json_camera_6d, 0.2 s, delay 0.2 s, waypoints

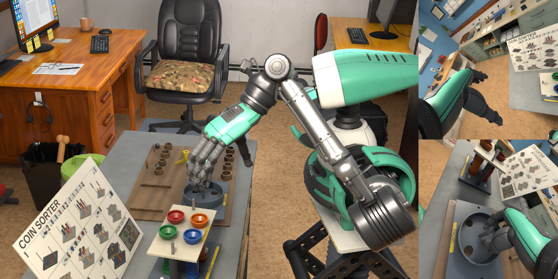R -19 160 1698, 0 89 45, -56 37 -74, 19, tips 15 30 124, 24 63 125, 7 63 125, -10 40 66, -21 39 59. L 24 54 994, -1 89 46, 93 -16 33, 96, tips 15 12 123, 21 -106 124, 4 -106 125, -13 -107 122, -28 -104 102. Base. Camera 977, 1 -89 -45
{"right": {"position": [-0.019, 0.160, 1.698], "rotation": [0.828, 0.256, -0.499, -0.560, 0.374, -0.739], "gripper": 0.019, "thumb": [0.015, 0.030, 0.124], "index": [0.024, 0.063, 0.125], "middle": [0.007, 0.063, 0.125], "ring": [-0.010, 0.040, 0.066], "little": [-0.021, 0.039, 0.059]}, "left": {"position": [0.024, 0.054, 0.994], "rotation": [-0.368, -0.428, 0.825, 0.930, -0.159, 0.332], "gripper": 0.096, "thumb": [0.015, 0.012, 0.123], "index": [0.021, -0.106, 0.124], "middle": [0.004, -0.106, 0.125], "ring": [-0.013, -0.107, 0.122], "little": [-0.028, -0.104, 0.102]}, "base": [0.000, 0.000, 0.000]}

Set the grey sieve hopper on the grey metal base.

{"right": {"position": [-0.019, 0.159, 1.698], "rotation": [0.826, 0.255, -0.503, -0.564, 0.372, -0.737], "gripper": 0.012, "thumb": [0.015, 0.033, 0.124], "index": [0.024, 0.058, 0.125], "middle": [0.007, 0.060, 0.125], "ring": [-0.010, 0.040, 0.066], "little": [-0.022, 0.039, 0.060]}, "left": {"position": [0.023, 0.054, 0.993], "rotation": [-0.366, -0.427, 0.827, 0.931, -0.159, 0.330], "gripper": 0.096, "thumb": [0.015, 0.012, 0.123], "index": [0.021, -0.106, 0.124], "middle": [0.004, -0.106, 0.125], "ring": [-0.013, -0.107, 0.122], "little": [-0.028, -0.104, 0.102]}, "base": [0.000, -0.001, 0.001]}
